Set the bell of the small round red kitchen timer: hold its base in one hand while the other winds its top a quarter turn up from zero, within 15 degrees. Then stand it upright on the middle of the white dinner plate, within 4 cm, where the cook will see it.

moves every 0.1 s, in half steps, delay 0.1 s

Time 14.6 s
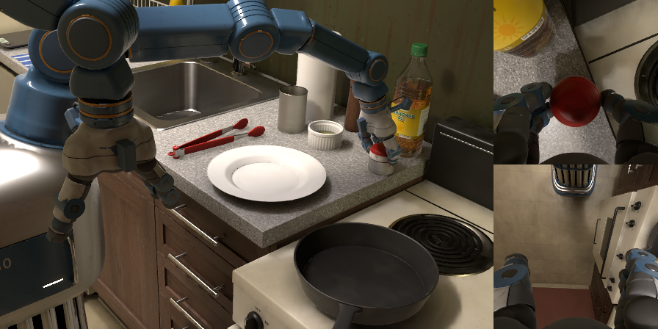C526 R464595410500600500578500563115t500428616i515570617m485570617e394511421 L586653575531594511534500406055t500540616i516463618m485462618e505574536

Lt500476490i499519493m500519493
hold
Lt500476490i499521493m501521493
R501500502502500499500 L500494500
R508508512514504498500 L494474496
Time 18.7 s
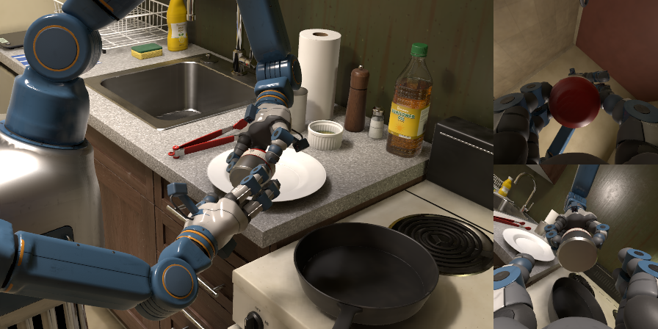C526 R502619464542482589570443456097t500440616i515559618m485559618e413594397 L510615480482539410559431458052t500538615i516464617m485463617e487523528

R512494530t500511500i500489500m500489500
R507496517t500512500i500488500m500488500
Rt500512500i500488500m500488500
Rt500511500i500488500m500488500
Rt500512500i500488500m500488500
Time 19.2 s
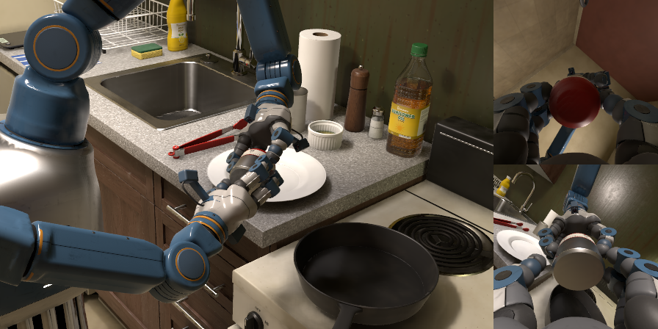C526 R505618469542482589570443456066t500455616i515544617m485544617e415594399 L510615480482539410559431458052t500538615i516464617m485463617e487523528

Rt500512500i500488500m500488500
Rt500504500i500499500m500498500
Rt500507497i500495498m500494498
Rt500516494i500487496m500487496
Rt500522491i500481494m500481494
Rt500520492
Rt500523491i500479493m501478493
Ri499479493 L501498502496502493500
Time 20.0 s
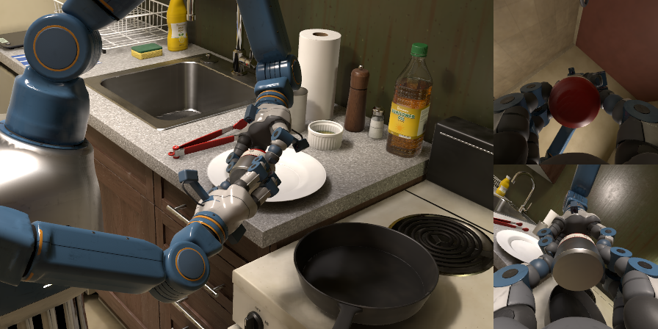C526 R505618469543482589569443455052t500463615i516537617m484538617e415594399 L510615480482539410559431458052t500538615i516464617m485463617e487523528

Rm501478493 L501498502490504482500
L501500502486506469500
L499498503479508456500
L499498503472510446500
L499500503470512438500
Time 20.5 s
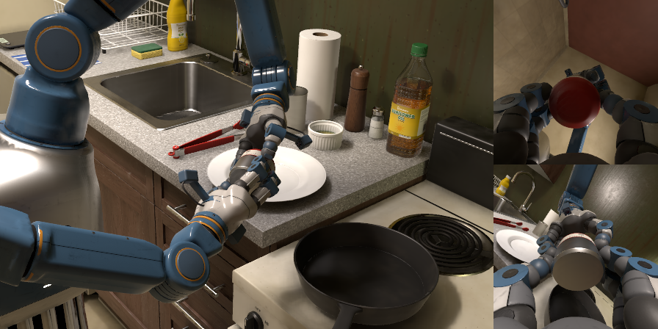C526 R505618469543482589569443456052t500463615i516537617m485538617e415594399 L510615480486532406536414465052t500538615i515463617m484463617e488525530

L499500503468514435500
L499500503466514435500
L499500503466512435500
L499500503466512433500
L499500503469512436500
